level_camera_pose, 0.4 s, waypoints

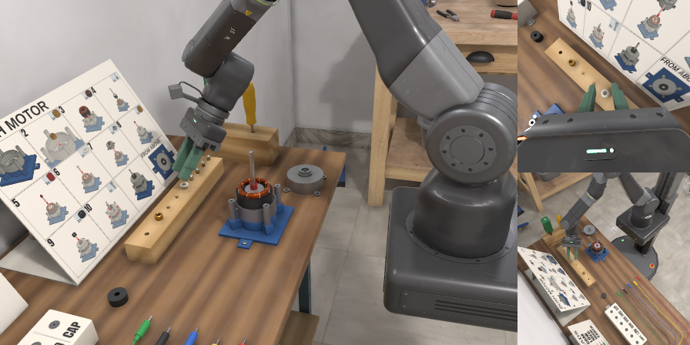R -196 494 837, -53 80 -28, -47 0 88, 29. Camera 579, -4 52 85, 100 7 0
R451623459447580472453500588029

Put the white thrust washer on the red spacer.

R451630459
